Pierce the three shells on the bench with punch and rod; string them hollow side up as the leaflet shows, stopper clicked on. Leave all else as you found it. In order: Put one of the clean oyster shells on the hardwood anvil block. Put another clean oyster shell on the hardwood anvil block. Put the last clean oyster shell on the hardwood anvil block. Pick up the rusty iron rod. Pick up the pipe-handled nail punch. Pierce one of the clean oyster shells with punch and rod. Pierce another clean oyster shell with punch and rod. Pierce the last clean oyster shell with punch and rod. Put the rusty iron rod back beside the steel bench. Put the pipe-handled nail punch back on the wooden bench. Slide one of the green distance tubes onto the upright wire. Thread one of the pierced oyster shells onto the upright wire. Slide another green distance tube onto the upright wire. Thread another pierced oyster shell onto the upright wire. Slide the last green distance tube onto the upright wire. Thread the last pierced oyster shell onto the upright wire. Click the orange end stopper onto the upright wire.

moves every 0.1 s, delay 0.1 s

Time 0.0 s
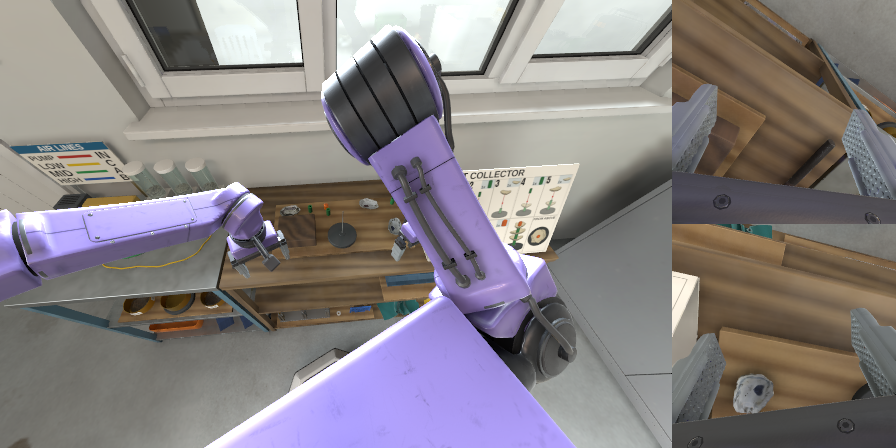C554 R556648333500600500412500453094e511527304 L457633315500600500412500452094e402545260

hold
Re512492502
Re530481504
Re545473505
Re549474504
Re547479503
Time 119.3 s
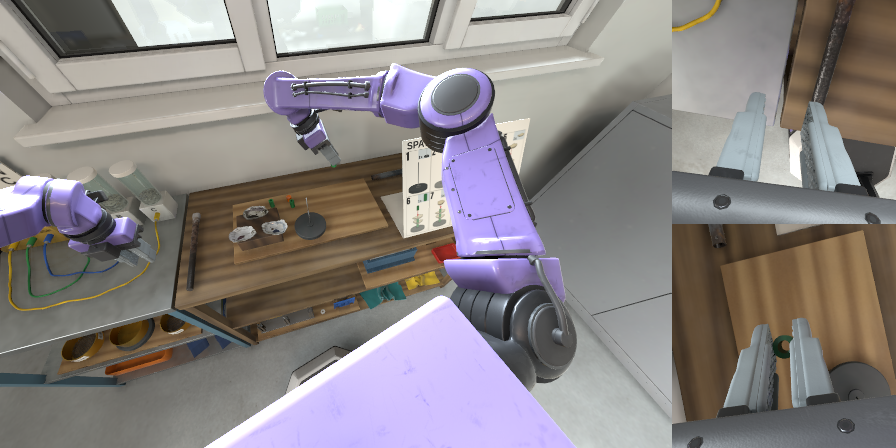C554 R497602379549587511521500402015e540541330 L383625315498600504596501527029e391534238

R448517445499504500500e462499489
R451522448e462502489
R467517464500502500500e473503492
R484509482
hold
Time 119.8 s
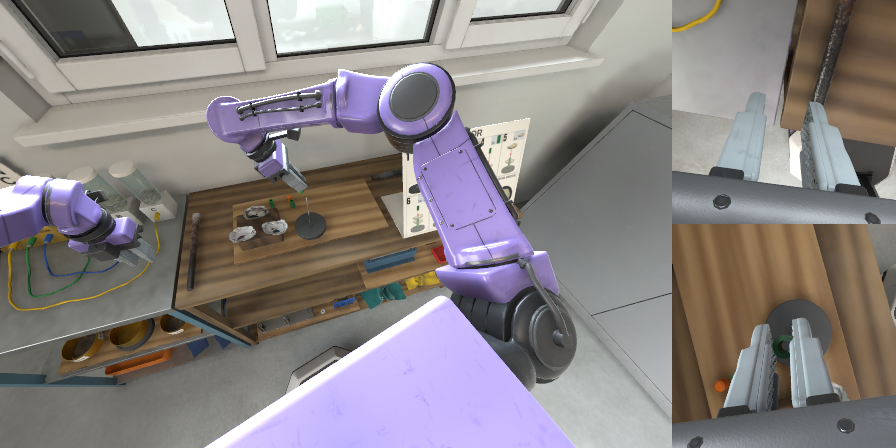C554 R477608358550586509517500401015e527541326 L384625315498600504596501527029e391534238

hold
hold
R509503503
R516508505
R517511506
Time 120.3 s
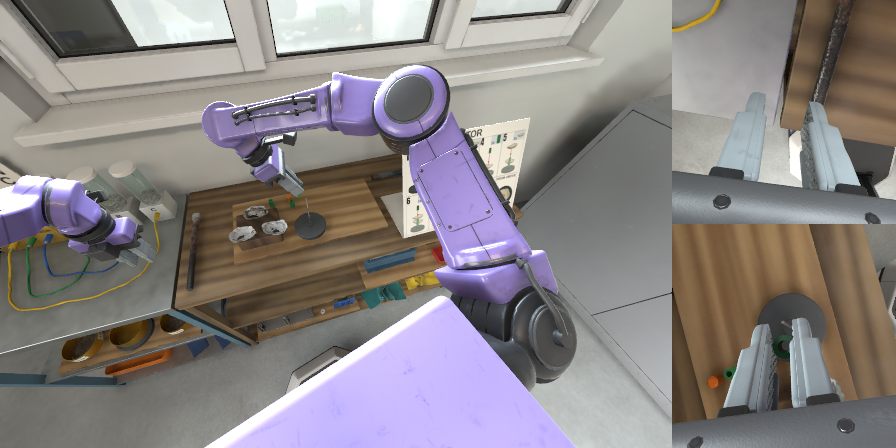C554 R479609358550586508517500401015e529541327 L384625315498600504596501527029e391534238

R509513503
R502513501
R499514499
R499509499500500500500
R500505500
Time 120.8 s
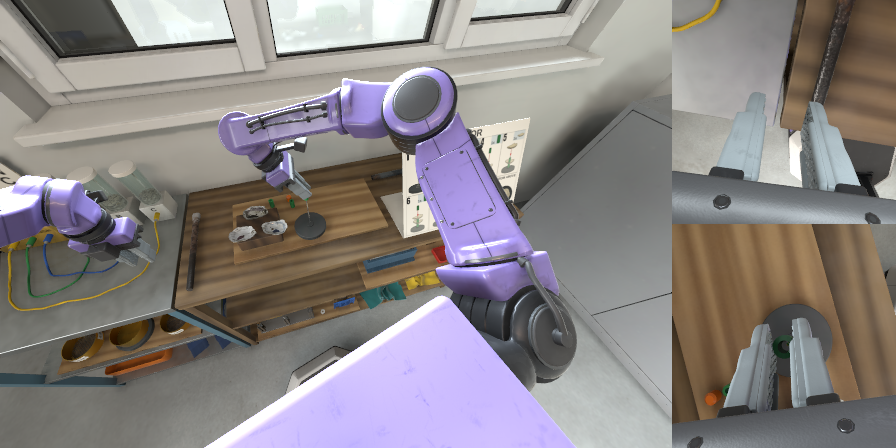C554 R482615359550586508516500401015e530543328 L384625315498600504596501527029e391534238

hold
hold
hold
R500514499e501510505
R500529500
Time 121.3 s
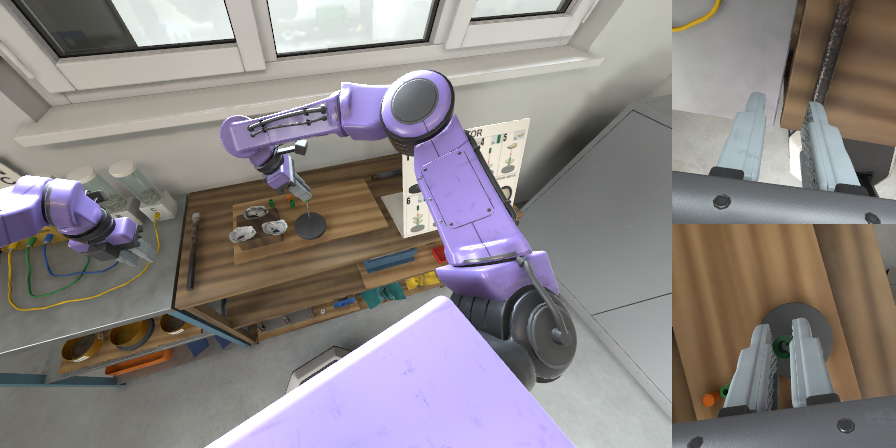C554 R482616359549587508516500401015e530544328 L384625315498600504596501527029e391534238

R501541500
R500542501
R500542500
R500540499e496524506
R500535499
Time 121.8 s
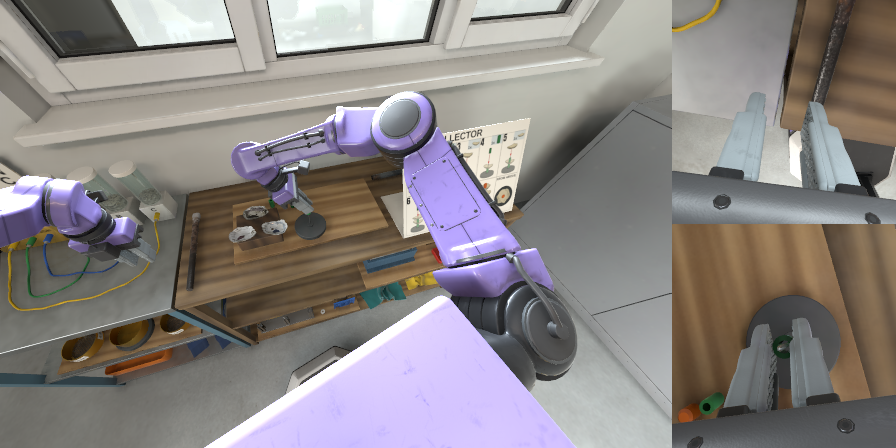C554 R482634359550586508516500401015e528554331 L384625315498600504596501527029e391534237

R500527500
R500516500
R500507500500500501517
hold
R500500500500500500500
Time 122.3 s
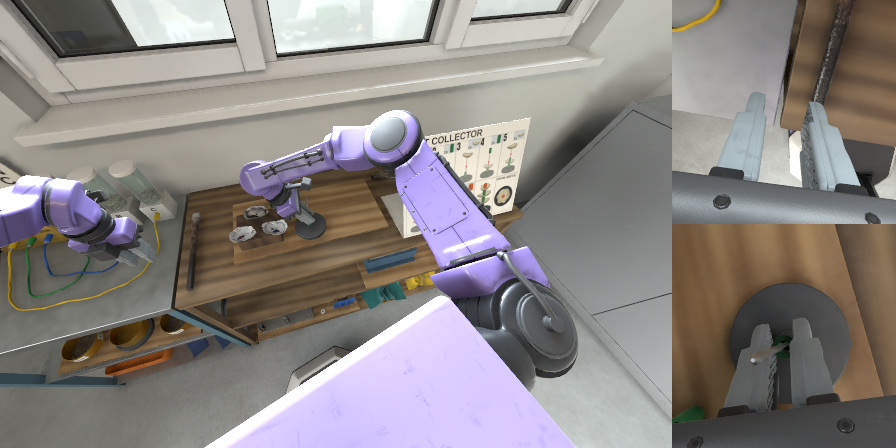C554 R482643359549587508516500401023e527559332 L384625315498600504596501527029e391534237

hold
hold
hold
R500484500500499500500
R500469500500496500500
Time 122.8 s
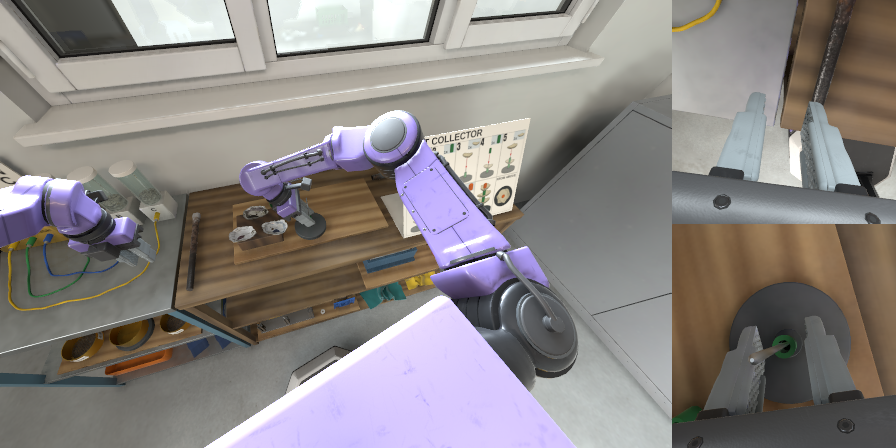C554 R482643359550587508516500401032e527558332 L384625315498600504596501527029e391534237

R497457500498487500500e511478498
R495457498497477500500
R493460499496470500500
R492465499496467499500
R492469499495467499500e515491501
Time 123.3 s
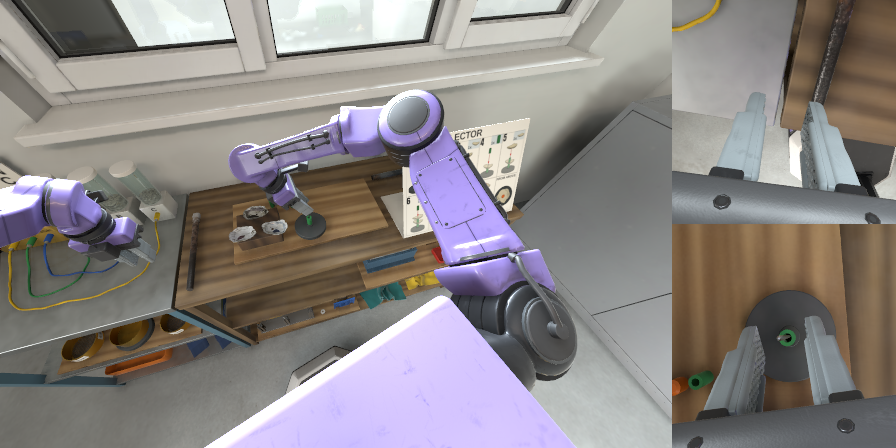C554 R480625359545587519544497410032e533548331 L384625315498600504596501527029e391534238

R491474498495467499535e516497503
R491479498496467499500e518500504
R491483498496466499538e517503505
R491487498496466499500e517506506
R491490498496467500500e518508506
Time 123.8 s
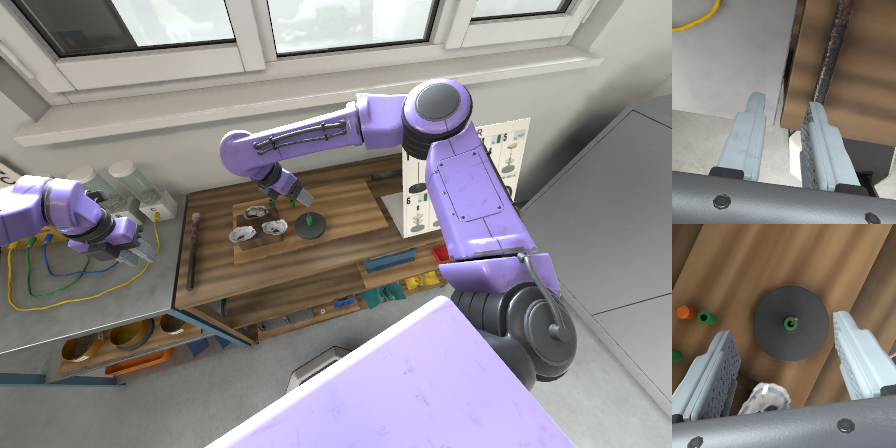C554 R475614358532589534584490446070e541548333 L384625315498600504596501527029e391534238

R490494497496467500500e517513507
R490495496496467500500
R490497496496467499500
R490498496495467499500
R490500496495466499500e516519506
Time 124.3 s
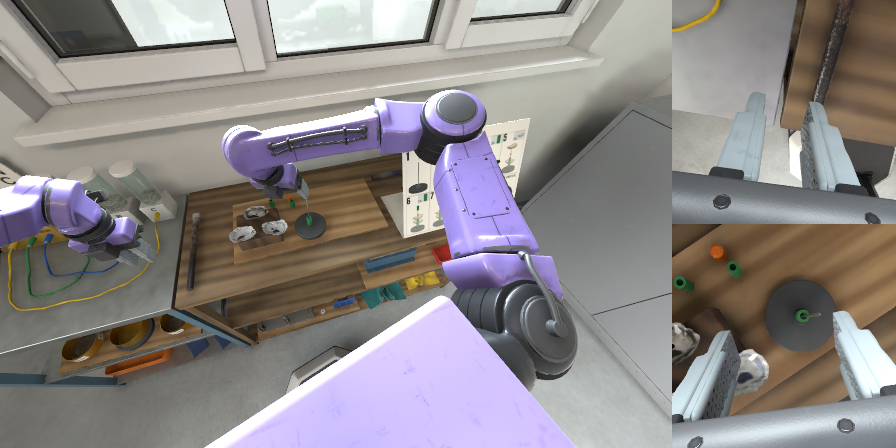C554 R471612356513591540599488496070e548554336 L383625315498600504596501527029e391534238

R490501495495466500500e516522506
R490502495496466500500
R490503495496467500500
R490504494496467500500
R491505493495467500500e511518502
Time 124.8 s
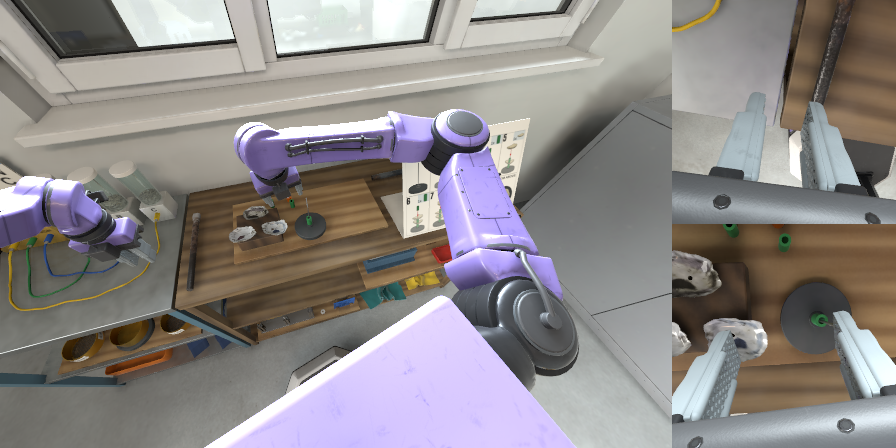C554 R466613354493594535587488548070e554563337 L383625315498600504596501527029e391534238

R491506493495466500500e510521502
R491508493496466500500e508520501
R492510494496466500500e505520501 Le500500500
R492513493496467500500e503521501
R492514493495467500500
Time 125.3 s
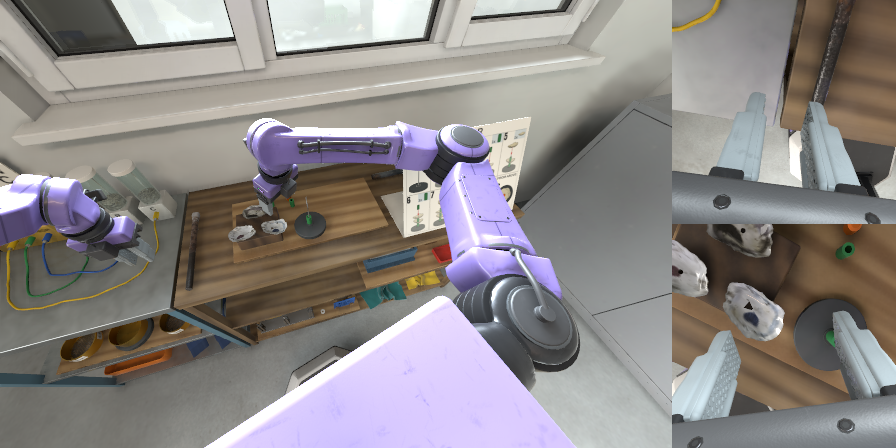C554 R462614351480595522555492583070e557569338 L383624315498600504596501527029e391533237

R492518492496466500500
R492519493496466500500
R493518493496468500500e495520499
R496512495497478500500e496515499
R498506497e496506500
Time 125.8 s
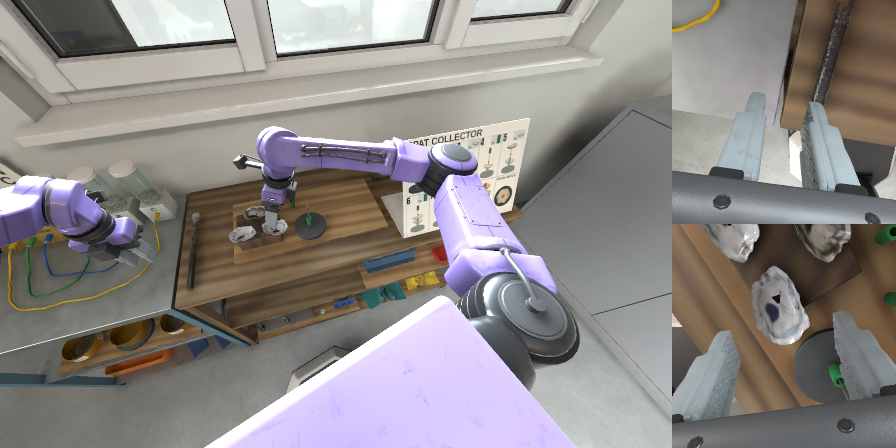C554 R459624348474596501501499600070e556580338 L384625315498600504596501527029e391534238

Re500502500
hold
hold
hold
R501513501500501499500
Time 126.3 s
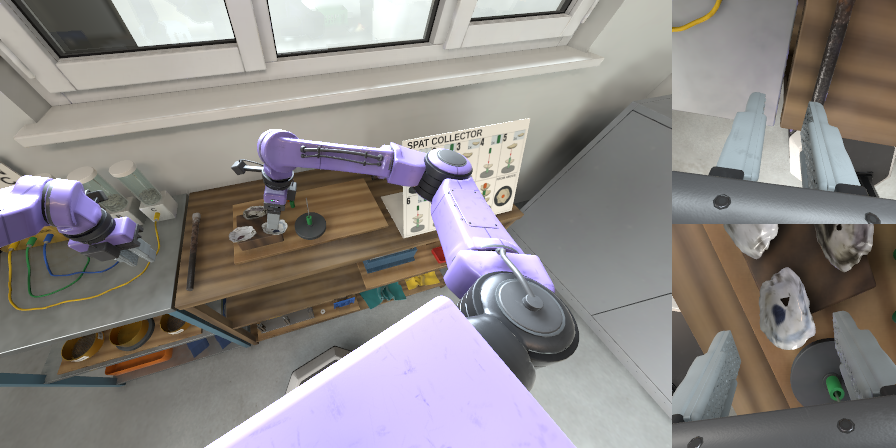C554 R458624348474596499496500600070e556580338 L384625315498600504596501527029e391534238

R501525501500502499500
R501533501
R500531501
R500526501
R500520500
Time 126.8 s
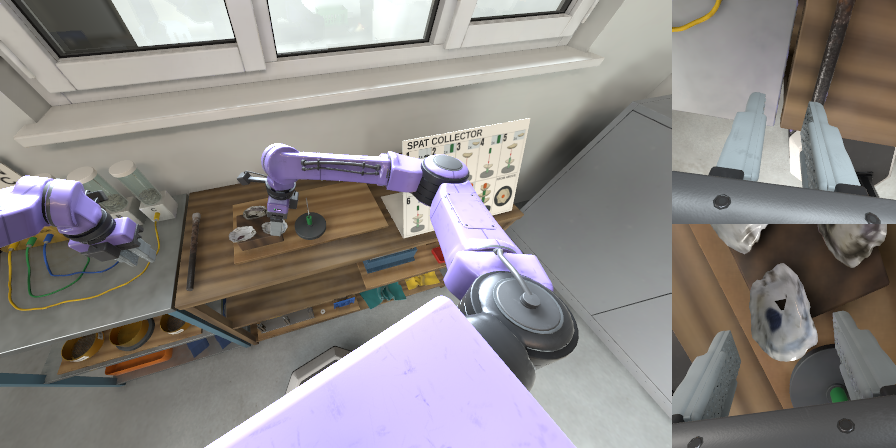C554 R458636348475597499498500600070e556585337 L384625315498600504596501527029e391534237

R500512500e501510498
Re501506499
hold
hold
hold
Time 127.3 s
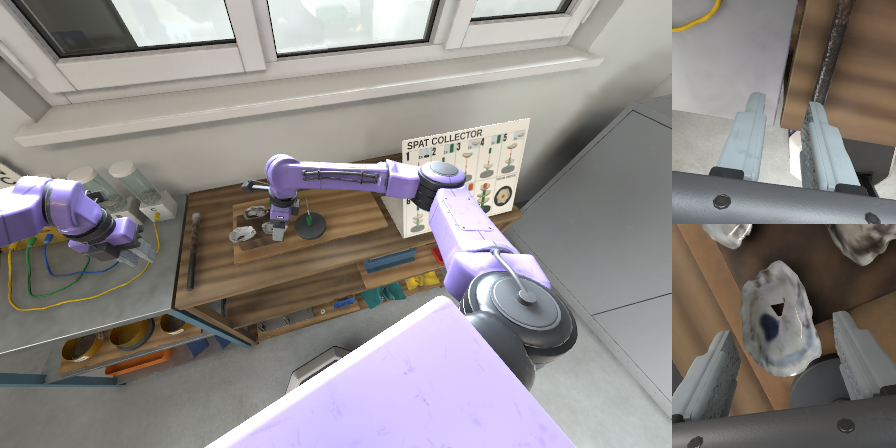C554 R458640348474597499498500600070e556587337 L384625315498600504596501527029e391534237

R500500500500500500475
hold
hold
hold
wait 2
R502484500500501500500
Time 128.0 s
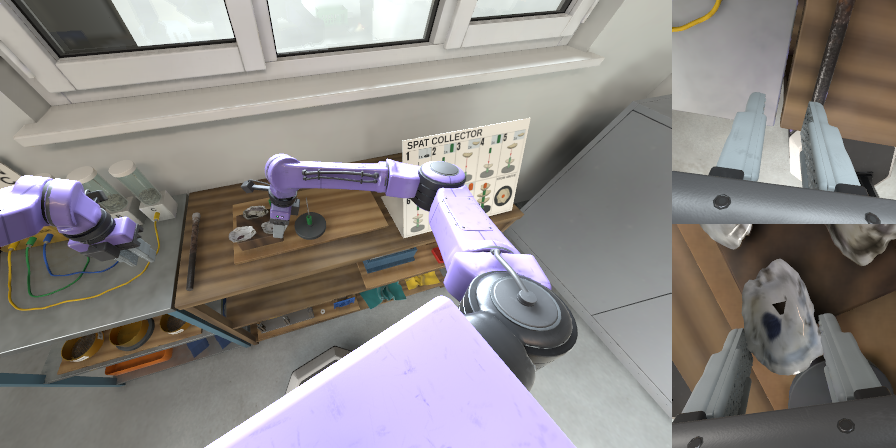C554 R458640348474597499498500600051e556587337 L384625315498600504596501527029e391534237

R505468500500502500500
R512450501500506500500e512477502
R520442500500509500500e519473501
R528438501500513500500e524469500
R535443501499516500500e529471497
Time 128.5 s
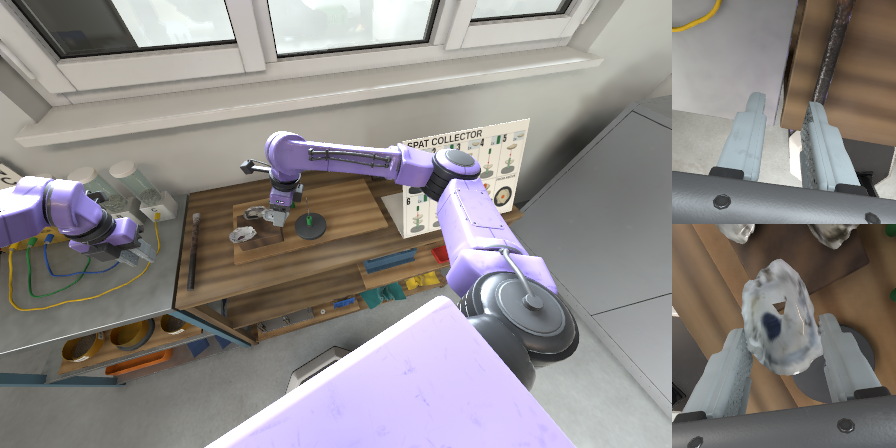C554 R463622348474596502506499600051e560580338 L384625315498600504596501527029e391534238

R546465502499521500500
R552489503499524499500
R541504502499518499500
R521504501499509499500
hold
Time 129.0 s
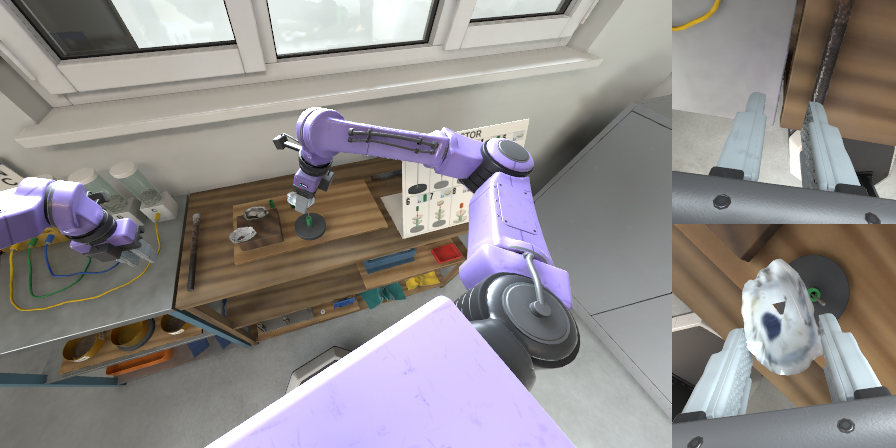C554 R482612349475596509535500594051e578572333 L383626315498600504596501527029e390534238

hold
hold
R505501512
R510502522
R510506523
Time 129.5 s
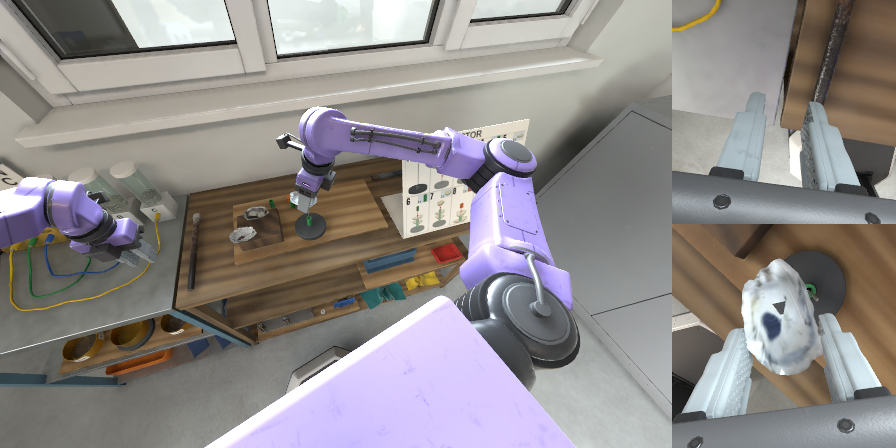C554 R484613353476597509535500594051e579572333 L383626315498600504596501527029e391534238

R506510515
R502512507
R501511502
R500512500
R500512499e500508500
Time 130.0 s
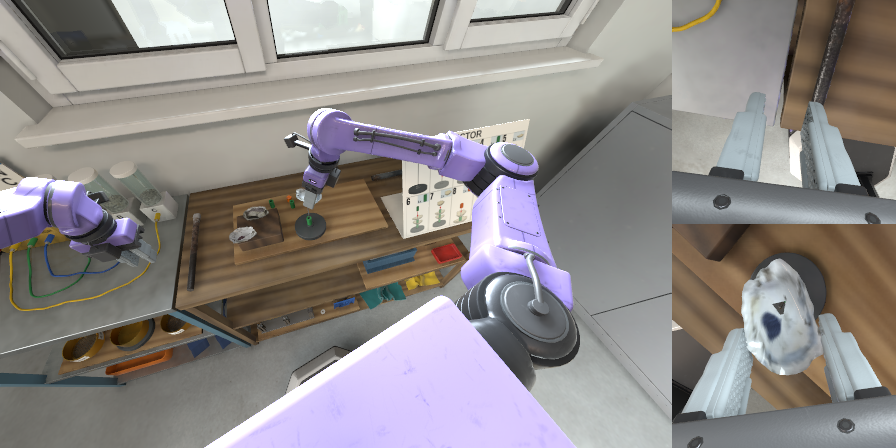C554 R486617356476597509535500594051e580574333 L384626315498600504596501527029e391534238

R500509500
hold
R500499500
hold
hold
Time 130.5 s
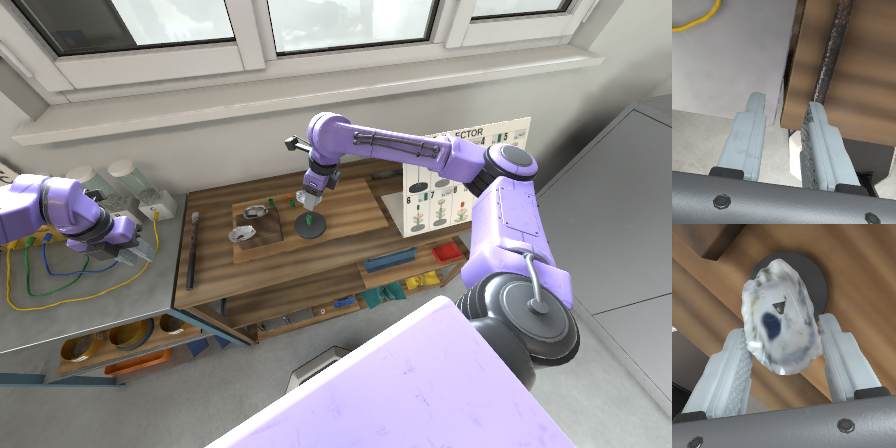C554 R485618356476597509535500594051e580574333 L383624315498600504596501527029e391533237

R500515500
R500530500
R500541500
R500540500
R500535500e502514498
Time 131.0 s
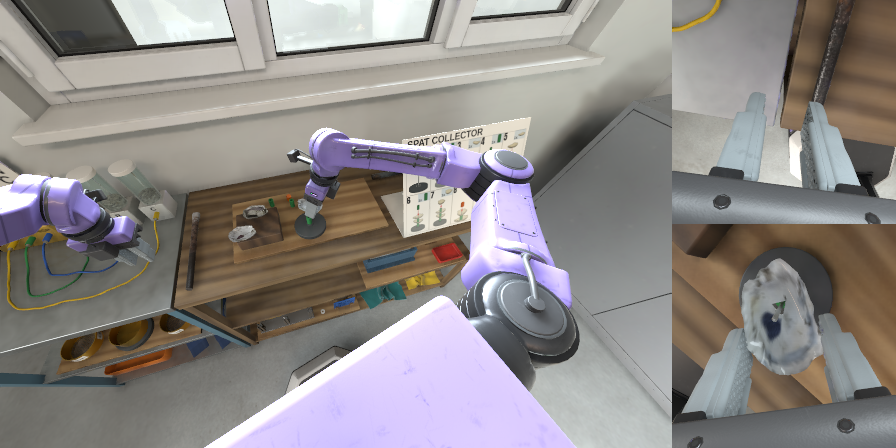C554 R485630356476597508535501594051e580578332 L383624315498600504596501527029e391533237

R500527499e501514498
R501516499e502509498
R500507500501500500513
R500501500
hold
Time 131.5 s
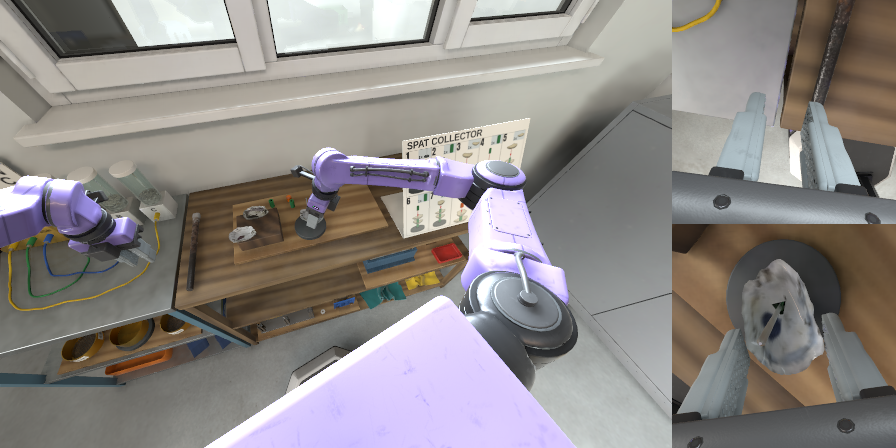C554 R485639356476597509535500594064e580583332 L383625315498600504596501527029e391534237

hold
hold
hold
R500481500
R500461500
R500445501
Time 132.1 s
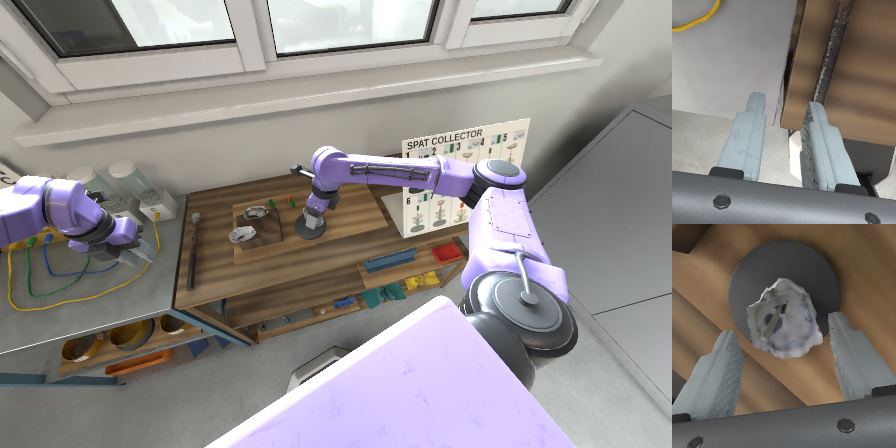C554 R485633356476597509535500594064e581580332 L384625315498600504596501527029e391534237

R499443502499501500500e496479503
R489449513497506497500e477480509 Le500501501
R477460525495512493500e456481514
R466483537494517490500
R461507541493520489478
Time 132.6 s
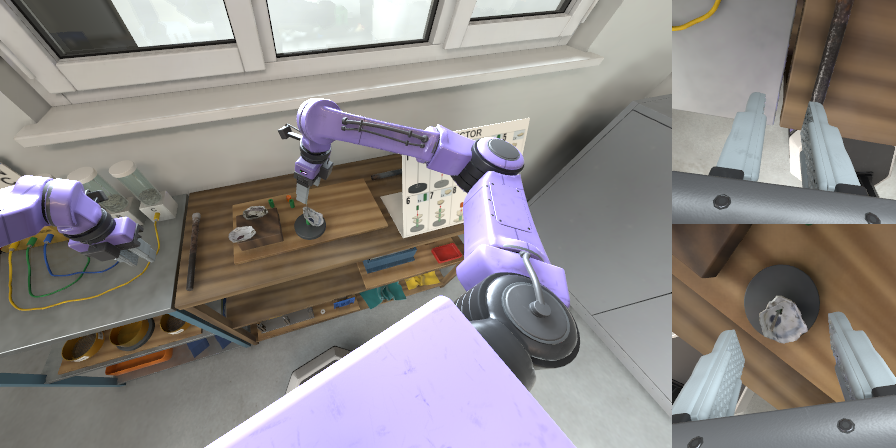C554 R480613362481598507544502590064e573573335 L383625315497600504596501527029e390534238

R463531539494519489500
R469547534495517491500
R474557528497514493500e443523496
R479559524498512494500e449528492
R486542515499507496500e463519493
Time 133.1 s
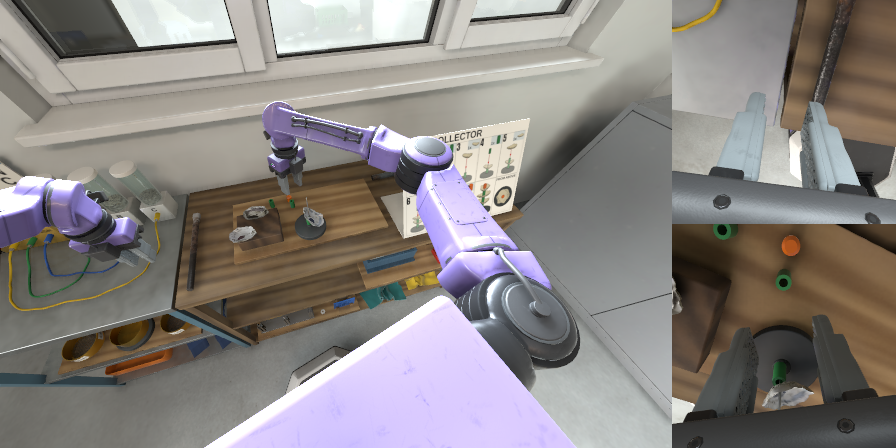C554 R465632379498600500568502574042e539576337 L383625315497600504596501527029e391534238

R494522507e484508496
Re497502500
hold
hold
R499514501
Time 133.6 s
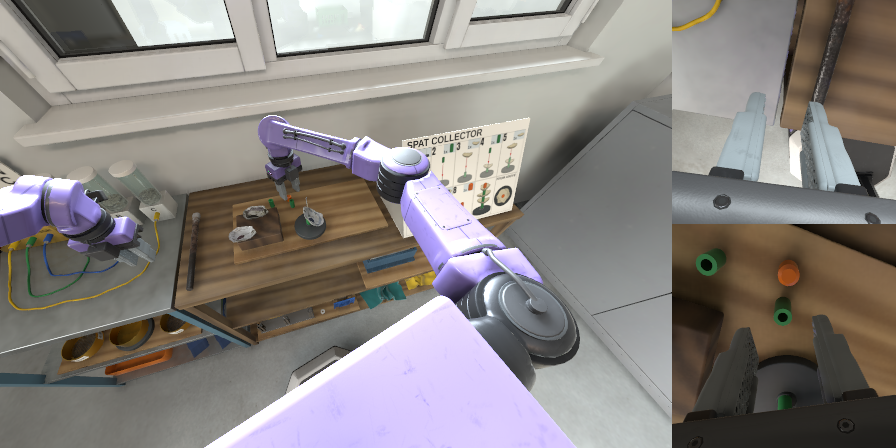C554 R464637381500600500570500572042e534578336 L383625315498600504596501527029e391534238

R498527501501501500500
R498533501
R499527501
R500516500
hold
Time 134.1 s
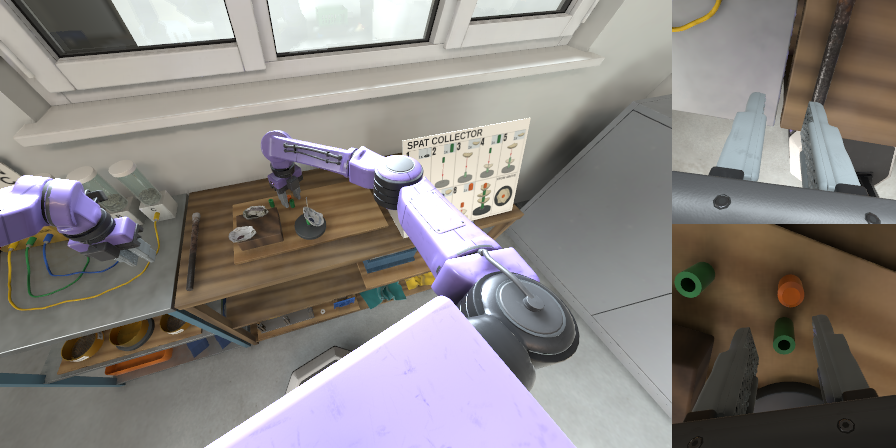C554 R463648381500600500570500571042e533582335 L384625315498600504596501527029e391534237

hold
hold
hold
R500500500500500500468
hold
hold
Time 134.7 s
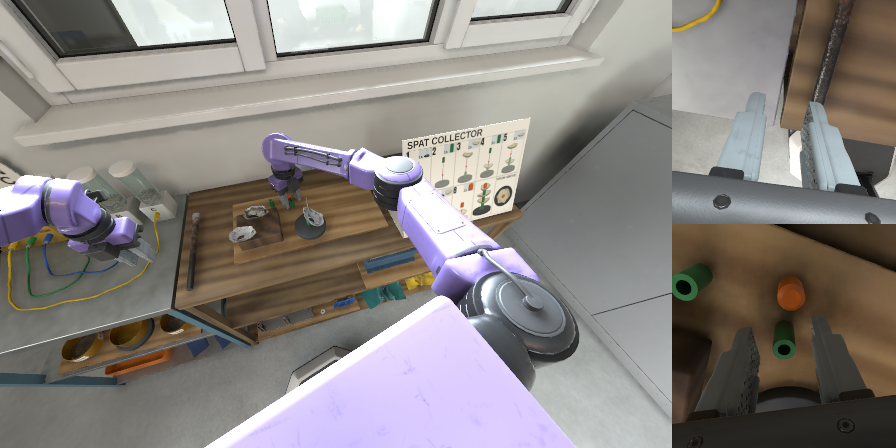C554 R463648381500600500570500571015e533583335 L384625315498600504596501527029e391534237

hold
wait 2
R502484499
R503466496e510488504
R507450491500501500500
R511444485499502500500
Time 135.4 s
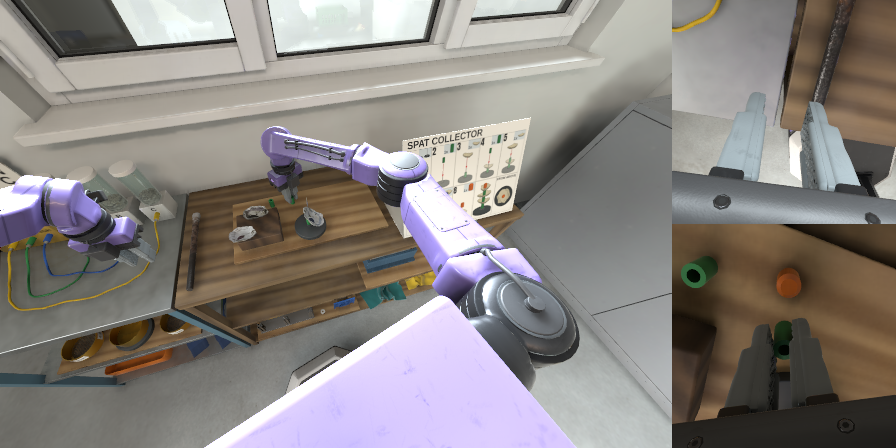C554 R464639380500600501570500571015e536579336 L384625315498600504596501527029e391534237

R515442483499503500500
R516442481
R517444478499503500500e524473502
R520448474499503499500e526476500
R526461466499505499500
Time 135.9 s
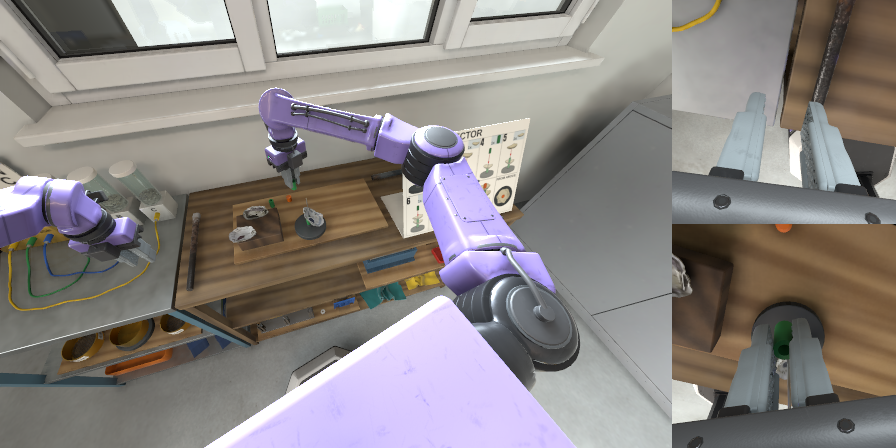C554 R471614371499600501573500568015e549566338 L384625315498600504596501527029e391534238

R530477462499505499500
R525497468
R516511480498503500500
R506517491
R502517498
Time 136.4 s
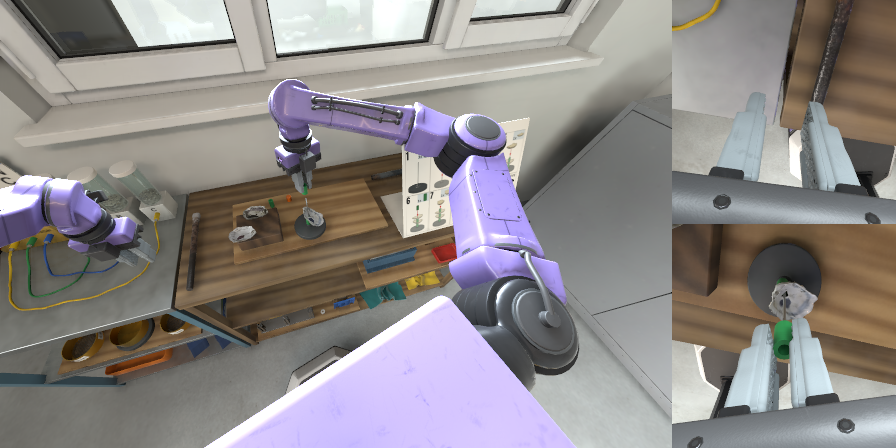C554 R480611359499600500577501563015e561563337 L383625315498600504596501527029e391534238

R500515499
R500514500
R500510499
hold
hold
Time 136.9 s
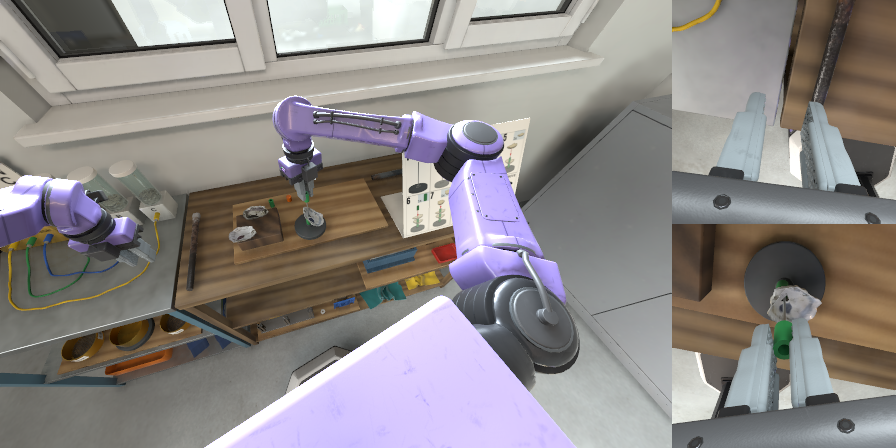C554 R480617359499600500577501563015e562566337 L383625315498600504596501527029e391534237

hold
R500513500e500510501
R500527500e501515501
R500535500e501518501
R500531500e500516501
R500523499
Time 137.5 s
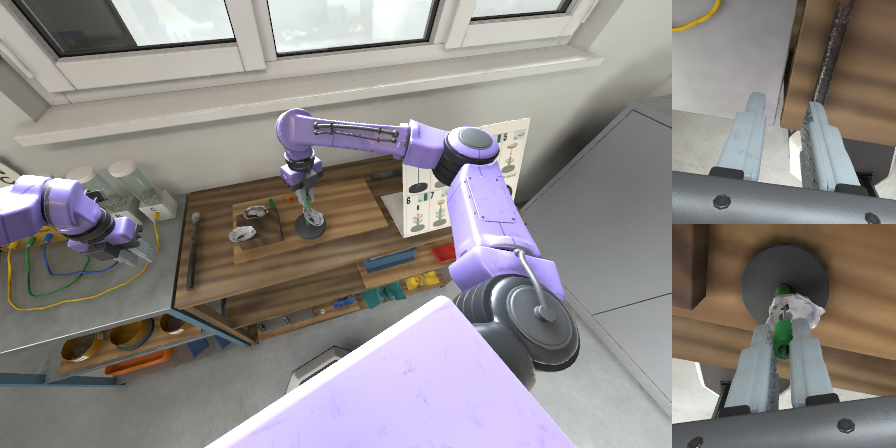C554 R480625359499600499577501563015e562570337 L384624315498600504596501527029e391533237

R500518499
R500516500
R500514500
R500510500
hold
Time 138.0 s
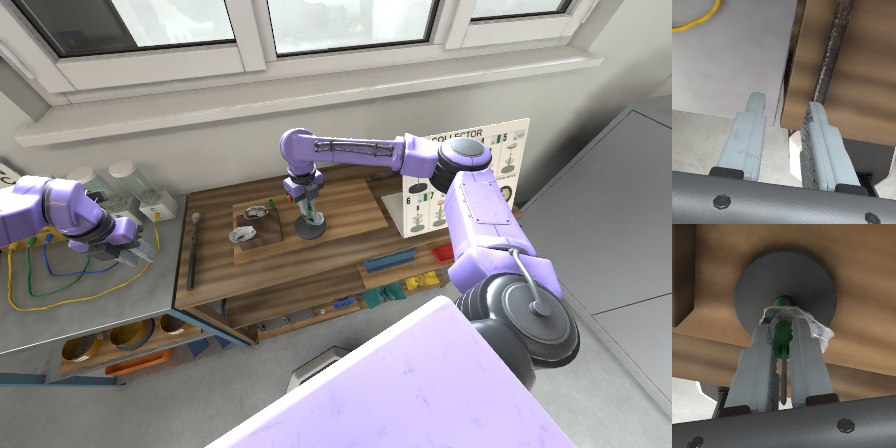C554 R480634359499600499577501563015e562575338 L384625315498600504596501527029e391534237

R500500500
hold
hold
hold
R500500500
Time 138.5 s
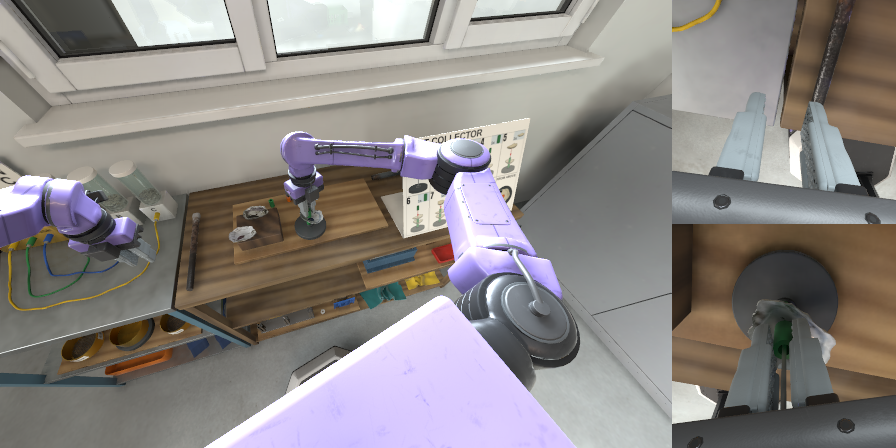C554 R480634359499600500577501563015e562575338 L384625315498600504596501527029e391534237

R499501500500500500517
hold
hold
hold
hold
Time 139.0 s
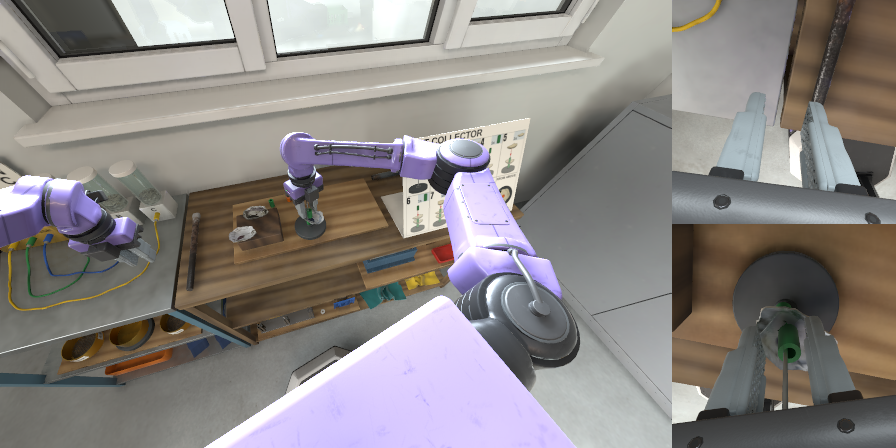C554 R480635359499600500577501563032e561575338 L384625315498600504596501527029e391534237

hold
hold
R502488492
R504477483
R505478466501505499500
